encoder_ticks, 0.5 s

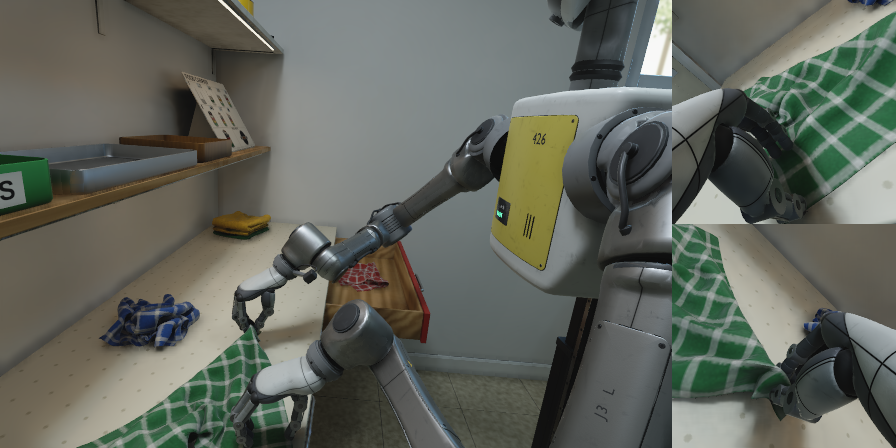R joints 30 40 -58 111 14 -65 56, 600 -126 852, 6 2 -100, 95 29 6, 0, tips 18 46 133, 25 57 136, 6 56 135, -11 51 131. L joints 18 29 -63 115 -16 -89 83, 510 114 822, 14 3 -99, -97 -22 -15, 50, tips 12 -13 134, 24 -79 135, 6 -79 136, -11 -80 132. Torso joints 799. Base. Camera 402 613 1313, 3 -96 -26, -100 -5 7
2395,2499,1390,3313,2204,1307,2684,0,18,46,133,25,57,136,6,56,135,-11,51,131,2255,2377,1329,3355,1861,1031,2988,50,12,-13,134,24,-79,135,6,-79,136,-11,-80,132,799,0,0,2048

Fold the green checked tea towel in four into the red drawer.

2395,2499,1390,3313,2204,1307,2684,0,22,78,115,20,34,124,5,46,129,-11,51,131,2263,2372,1355,3358,1934,1017,2962,6,16,-49,126,23,-62,131,6,-68,132,-11,-73,132,799,0,0,2048
